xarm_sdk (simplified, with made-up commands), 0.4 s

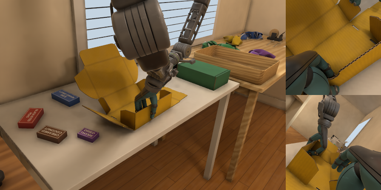R 132 -162 814, 5 49 -87, -1 87 49, 72, tips 15 3 125, 21 90 126, 4 91 125, -13 91 122. L 28 28 762, -30 0 -95, -95 2 30, 0, tips 16 -41 122, 21 -54 123, 4 -55 122, -12 -54 121. Base. Camera -450 680 1271, 56 -69 -46, -77 -64 4
right.set_servo_cartesian([131.8, -162.4, 813.8, 150.4, 2.9, 178.7])
right.set_gripper_position(640)
right.move_thumb(15.0, 3.1, 124.7)
right.move_index(21.5, 90.2, 125.9)
right.move_middle(4.2, 90.6, 125.0)
right.move_ring(-12.5, 91.2, 121.7)
left.set_servo_cartesian([28.5, 27.8, 761.7, 162.4, -0.6, -91.3])
left.set_gripper_position(0)
left.move_thumb(16.2, -41.4, 121.7)
left.move_index(20.9, -54.0, 122.7)
left.move_middle(4.3, -55.1, 122.2)
left.move_ring(-12.2, -54.0, 120.6)
base.move(0.0, 0.0, 0.0)

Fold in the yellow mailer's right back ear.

right.set_servo_cartesian([134.4, -171.2, 809.2, 144.0, 0.7, 179.4])
right.set_gripper_position(645)
right.move_thumb(15.1, 3.1, 124.7)
right.move_index(21.1, 90.9, 125.4)
right.move_middle(4.3, 90.7, 125.0)
right.move_ring(-12.3, 91.4, 121.6)
left.set_servo_cartesian([24.2, 32.1, 753.6, 161.9, 0.1, -91.4])
left.move_thumb(19.6, -67.5, 108.0)
left.move_index(20.0, -41.4, 117.5)
left.move_middle(4.6, -51.5, 121.0)
left.move_ring(-11.7, -50.9, 119.5)
base.move(0.0, -0.2, 0.0)
